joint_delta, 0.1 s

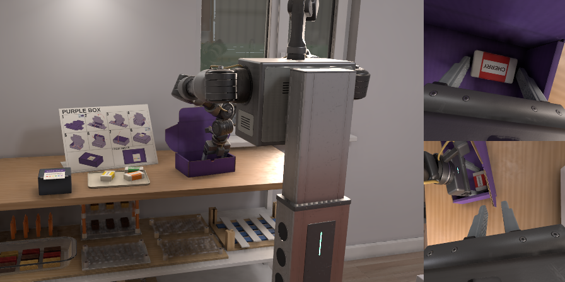R joints 99 6 -125 48 -39 50 -120, 689 -56 206, -5 51 -86, 100 9 -1, 26. L joints 83 3 -116 77 -58 -25 -11, 618 65 26, 42 4 -91, 9 -100 0, 87. Torso joints 763. Base. Camera -1327 832 647, 90 -35 -24, -36 -93 3

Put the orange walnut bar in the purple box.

R501501501503500498500500 L531510521542461506530500
